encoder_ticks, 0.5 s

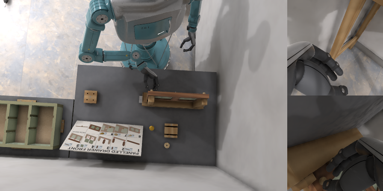R joints 25 34 -80 113 -56 -56 -16, 428 -78 866, 97 -25 0, 23 91 -34, 16, tips 15 31 124, 25 61 126, 7 63 125. L joints -39 22 -9 81 -17 15 108, 156 247 621, 30 -75 -60, -74 -57 35, 20, tips 15 -29 124, 23 -64 125, 6 -64 125. Torso joints 329. Base. Camera 613 -177 2244, -12 3 -99, 24 97 0
2328,2434,1139,3333,1409,1412,1870,16,15,31,124,25,61,126,7,63,125,1607,2303,1942,2974,1859,2214,3273,20,15,-29,124,23,-64,125,6,-64,125,329,0,0,2048

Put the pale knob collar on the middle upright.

2317,2497,1138,3416,1430,1407,1903,20,15,30,125,24,64,125,7,64,125,1608,2303,1941,2973,1859,2214,3273,20,15,-29,124,23,-64,125,6,-64,125,330,0,0,2048
